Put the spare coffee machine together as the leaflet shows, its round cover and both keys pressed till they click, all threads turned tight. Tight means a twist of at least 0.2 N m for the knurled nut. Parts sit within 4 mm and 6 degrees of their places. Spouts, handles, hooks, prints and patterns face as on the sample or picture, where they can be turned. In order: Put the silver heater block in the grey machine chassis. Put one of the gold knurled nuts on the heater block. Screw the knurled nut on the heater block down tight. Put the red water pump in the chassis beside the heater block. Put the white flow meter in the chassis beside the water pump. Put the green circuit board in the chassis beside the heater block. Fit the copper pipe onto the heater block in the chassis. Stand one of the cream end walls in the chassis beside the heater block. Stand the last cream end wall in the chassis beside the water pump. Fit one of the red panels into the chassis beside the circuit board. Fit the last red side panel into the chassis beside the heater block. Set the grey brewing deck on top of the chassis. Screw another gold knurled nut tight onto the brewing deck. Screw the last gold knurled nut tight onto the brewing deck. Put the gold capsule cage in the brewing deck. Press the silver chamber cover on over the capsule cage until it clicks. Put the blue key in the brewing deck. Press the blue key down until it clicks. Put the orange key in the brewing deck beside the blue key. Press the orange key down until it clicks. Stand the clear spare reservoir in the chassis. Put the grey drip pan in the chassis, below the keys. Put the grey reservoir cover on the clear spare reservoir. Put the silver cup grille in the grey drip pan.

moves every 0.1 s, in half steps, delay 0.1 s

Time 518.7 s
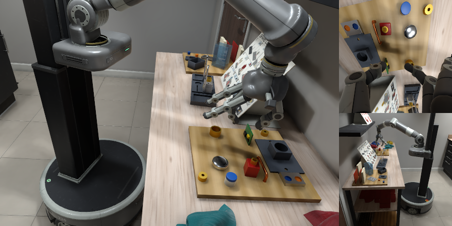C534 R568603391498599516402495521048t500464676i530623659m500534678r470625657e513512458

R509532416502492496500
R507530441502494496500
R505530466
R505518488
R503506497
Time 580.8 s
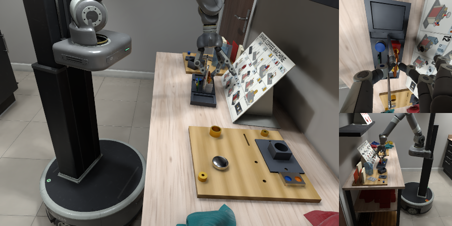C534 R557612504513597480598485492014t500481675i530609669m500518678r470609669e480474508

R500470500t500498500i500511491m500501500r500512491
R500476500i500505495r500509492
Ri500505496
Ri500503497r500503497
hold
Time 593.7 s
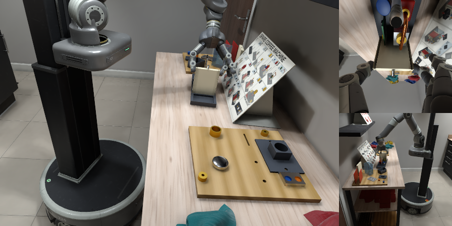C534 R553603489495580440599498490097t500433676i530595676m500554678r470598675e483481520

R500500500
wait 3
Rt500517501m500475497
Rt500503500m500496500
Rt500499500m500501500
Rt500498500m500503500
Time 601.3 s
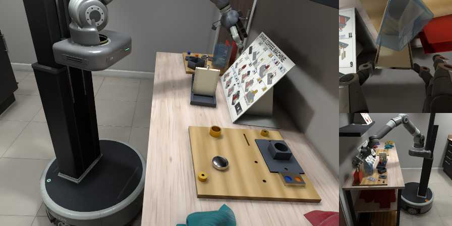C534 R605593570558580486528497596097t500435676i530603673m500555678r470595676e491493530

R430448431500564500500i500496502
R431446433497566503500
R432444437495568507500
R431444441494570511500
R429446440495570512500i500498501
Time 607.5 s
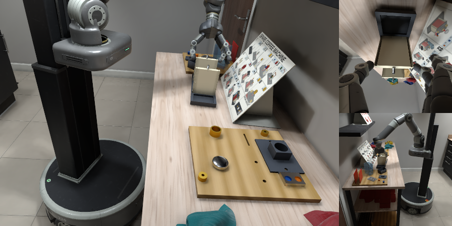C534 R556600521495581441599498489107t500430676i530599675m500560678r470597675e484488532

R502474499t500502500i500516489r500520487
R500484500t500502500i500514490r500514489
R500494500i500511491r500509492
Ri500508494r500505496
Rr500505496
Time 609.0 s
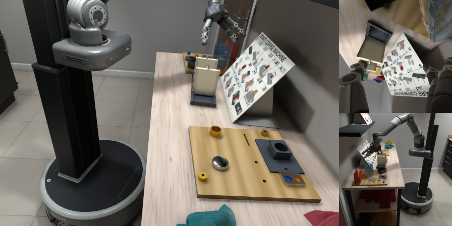C534 R574587550525582448591499542152t500411676i530624657m500587678r470625657e482489536

R561496598503444500500
R564502598503444500500
R564508598502444499500
R562512597502444499500
R563518594503444500500
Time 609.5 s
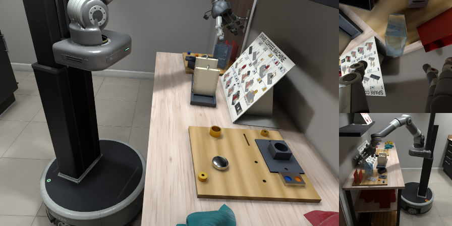C534 R591587578547582468557500582152t500411676i530624657m500587678r470625657e486496541

R565522594503444500500
R564524593503444500500
R559526587503448500500
R552524572503456500500
R536526548504472499500
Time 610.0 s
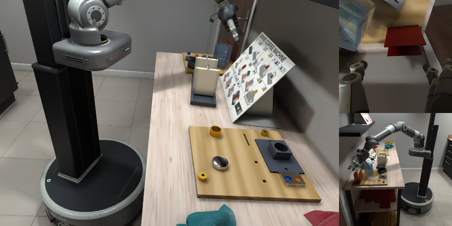C534 R608593604554584495510500600152t500411676i530624657m500587678r470625657e497513543

R519524526503484497500
R506514510
hold
hold
R500500497
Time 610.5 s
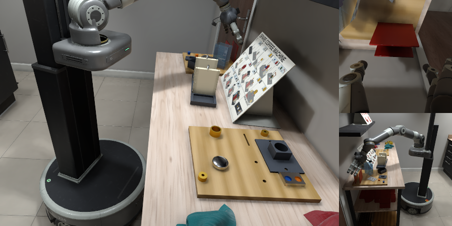C534 R612597610555583501499499600152t500411676i530624657m500587678r470625657e501521544

hold
hold
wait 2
R500510497t500509500m500492500
R499520496t500512500m500488500
R499528496t500511500m500489500
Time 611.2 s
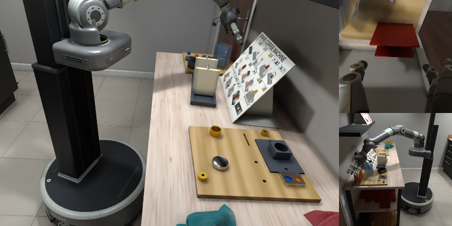C534 R612598610555583502499499600149t500413676i530624657m500585678r470625657e502521543

R499528498500498500500t500508499m500489499
R500526500t500506500m500489500
R500520500t500505500m500489500
R500510500t500506500m500495500
Rt500503500m500499500
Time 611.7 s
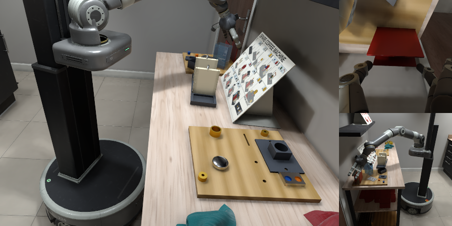C534 R612605609555583502498499600117t500426676i530624657m500567678r470625657e502523544

Rt500507502i500498501m500483501r500497503
Rt500518502i500495504m500464498r500493506
Rt500529501i500492506m500450493r500493506
R499502498t500530501i500492506m500453494r500492506
Rt500535499i500492506m500450491r500492506
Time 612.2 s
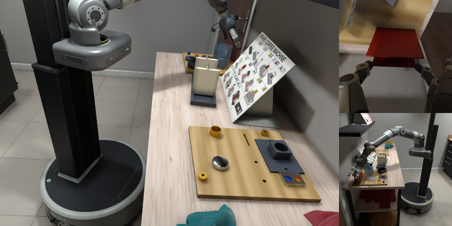C534 R612606609555583502498499600112t500427677i530620661m500562678r470620662e502523544

Ri500492505r500492506
Ri500492505r500492505
Ri500492505r500492505
Ri500492505r500492505
Ri500492505r500492505
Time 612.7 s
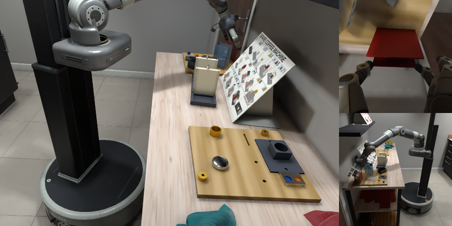C534 R611606609555583502498499600111t500428676i530608669m500563678r470608670e502523544

R502498499i500492504r500493504
R502484499i500491504
R498464494
R488438476499502496500
R479420455496502490500r500498501
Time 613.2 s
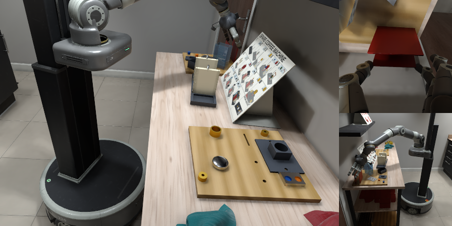C534 R611602609555583502498499600111t500429676i530596675m500563678r470599675e502521543

R472412443495502485500
R468412430496502483500
R464414425496502483500
R459416422494504484500
R449426417494504487500
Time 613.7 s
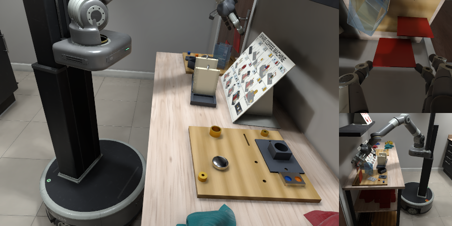C534 R604579592567574499500502600111t500428676i530595676m500563678r470598675e487491534

R440438415495502488500
R428456411496502493500
R418474412
R413492414500502503500
R411504416500504506500
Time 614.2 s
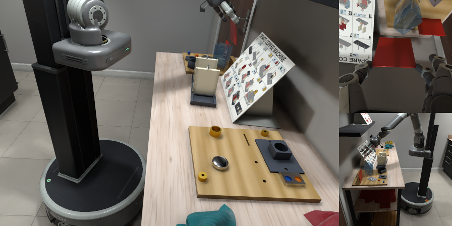C534 R586564568574568496501504600111t500428676i530595676m500563678r470598675e465470520

R414502413499504508500
R419496409501504510500
R425488404500506513500
R429482403499506514500
R433476402499506514500
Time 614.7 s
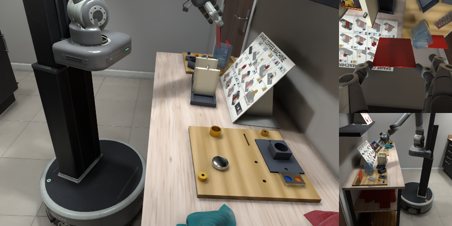C534 R563563543569573496503503600111t500428676i530595676m500563678r470598675e446460499

R436474399497508515500
R438476398499508517500
R441486401500508516500e437504433
R455518423500506513500e466504458
R471554451498504510500e499500493
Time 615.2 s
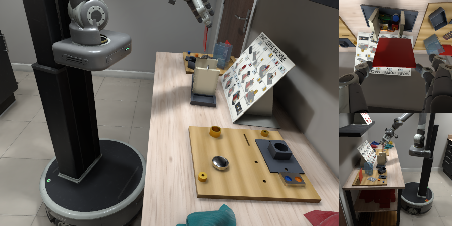C534 R545558514559581492509503600111t500428676i530595676m500563678r470598675e426458478

R489560478497504505500
R498546494
R499522498
R500506500
hold
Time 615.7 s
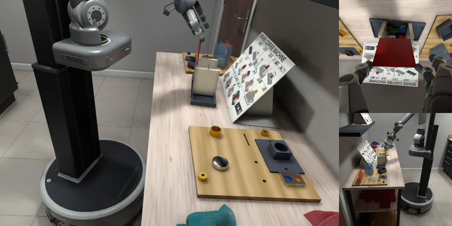C534 R540570507555583490511504599111t500428676i530595676m500563678r470598676e428458480

hold
hold
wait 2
R500500500
R500502500500502497500
R500504500
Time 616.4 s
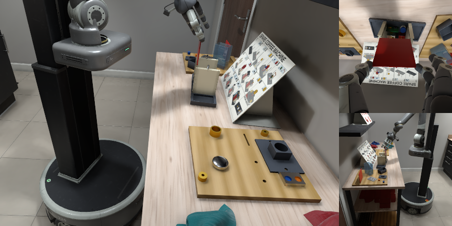C534 R541570508555583490511504599111t500428676i530595676m500563678r470598676e428458480

R500504500
R500504500
R500504500
R500504503502498499500
R500506503502496499500
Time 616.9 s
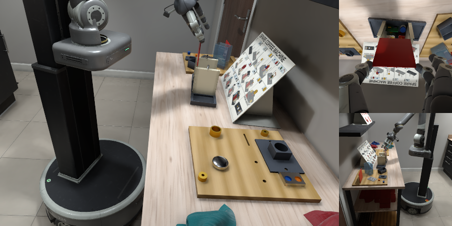C534 R541571508556582490512504599111t500428676i530595676m500563678r470598676e428457481

R502506499503496500500
R502506496
R502506496503500500500
R500506497503500500500
R499506498503502500500
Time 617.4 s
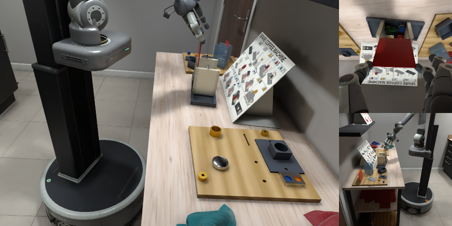C534 R541571507557582494510501600111t500428676i530595676m500562678r470598676e428458480

R497506500501504502500
R498504501500504500500
R498500501500506500500t500492499i500530481m500533505r500527481
Rt500482500i500525485m500544508r500525483
Ri500523486r500522485
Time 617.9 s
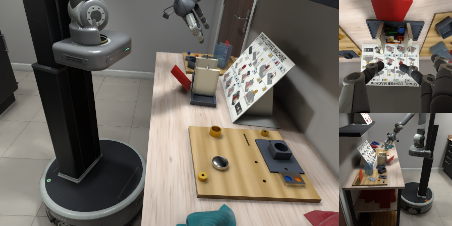C534 R540572507556583493514500599055t500453677i530608669m500532676r470609669e428458480

R500500500t500489499i500510492m500517500r500509492
Rr500504497
hold
hold
hold
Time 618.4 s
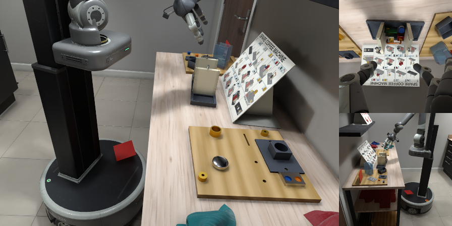C534 R540572507556583492514500599099t500438676i530624657m500560678r470625657e428458480

hold
hold
hold
hold
hold
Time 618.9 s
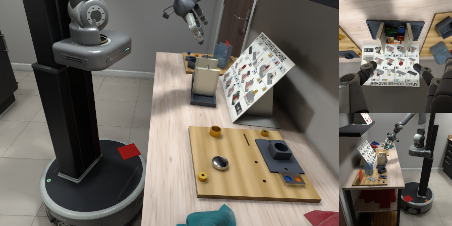C534 R540572507556583492514500599099t500438676i530624657m500560678r470625657e428458480

R500494500
R500488500
R501488502497498500500
R501492502496498501500
R501498504496498501500
R501500504494498500500
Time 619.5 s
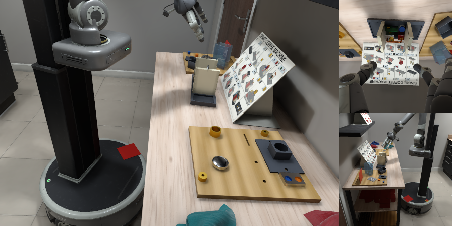C534 R540570507556583492513501599099t500438676i530624657m500560678r470625657e427458479

hold
hold
hold
hold
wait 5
B500500502
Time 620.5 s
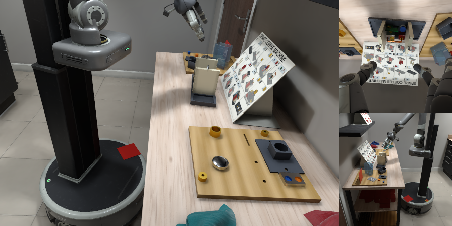C534 R541570508556582490512504599099t500438676i530624657m500560678r470625657e428458480

B500500510
B500500521
R498500501500498500500 B500500531
B500500540
R500500500 B500500549
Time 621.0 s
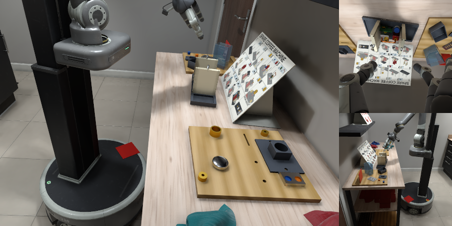C534 R539570517557582495504504600099t500438676i530624657m500560678r470625657e428458481

B500500557
R500500503 B500500563
B500500569
B500500573
B500500575
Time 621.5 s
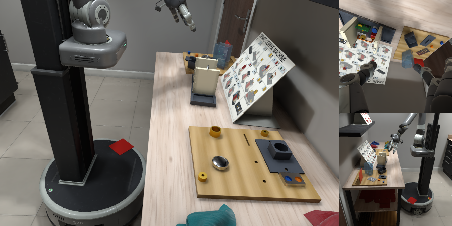C534 R529570546556582509480504598099t500438676i530624657m500560678r470625657e430458484

B500500577
B500500577
B500500575
B500500572
B500500568
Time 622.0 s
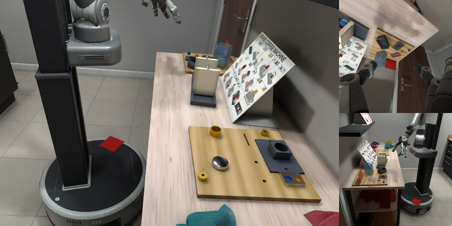C534 R508570577551582524452504588099t500438676i530624657m500560678r470625657e432458488

B500500562
B500500555
B500500547
R502500499 B500500538
B500500529
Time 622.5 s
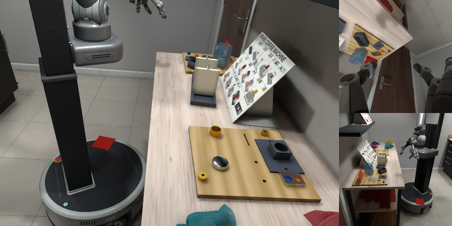C534 R488570594545582535434504575099t500438676i530624657m500560678r470625657e432458492

B500500519
R502500499 B500500508
hold
R502500499
hold
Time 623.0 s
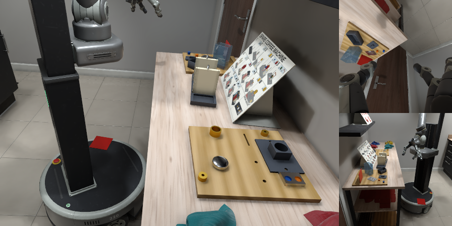C534 R483570598543582537431504572099t500438676i530624657m500560678r470625657e432458493

hold
R500502500
R500508500e500508500
R500518500e500520500
R500528500e500530497
R500538500e500538500
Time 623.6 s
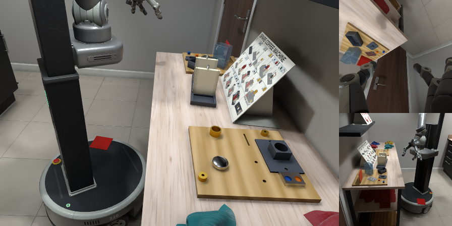C534 R483573597543582537431504572099t500438676i530624657m500560678r470625657e432460493

R500546500e498542504
R500550500e498542507
R500548500e501540504
R500544500e501540502
R500540500e500540500
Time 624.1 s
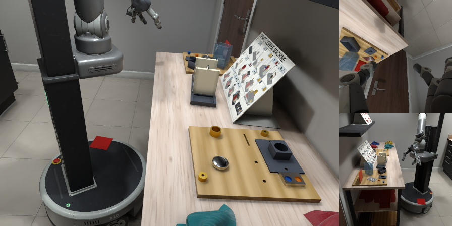C534 R483586597543582537431504572099t500438676i530624657m500560678r470625657e432471494

R500536500e500540497
R500538500e500540497
R500540500e500540500
R500538500e499540498
R500538500e500540497
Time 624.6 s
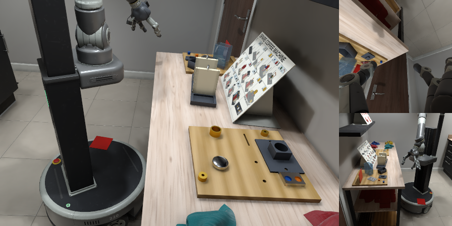C534 R483597598543582537431504572099t500438676i530624657m500560678r470625657e432482494

R500540500e502540499
R500542500e498540501
R500540500e500540500
R500540497e502540499
R500538500e499540498
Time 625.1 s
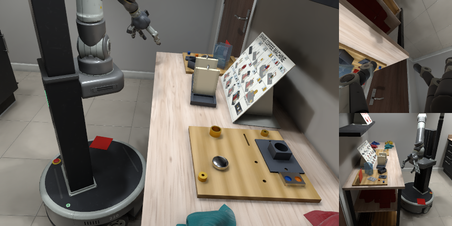C534 R483609598543582537431504572099t500438676i530624657m500560678r470625657e432493494

R500540500e499540498
R500540500e502540499
R500534500e500540494
R500522500e499538490
R500512500e499522493
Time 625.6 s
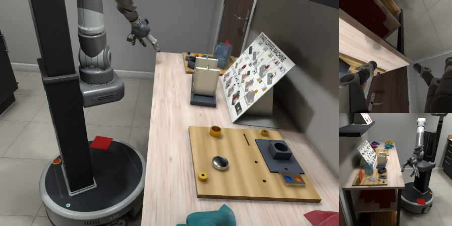C534 R483619597543582537431504572099t500438676i530624657m500560678r470625657e432505494

hold
hold
R487502503498508501500t500498500m500503500
R470502508497518505500t500489500m500511500
R448502516494530508500t500481500m500519500
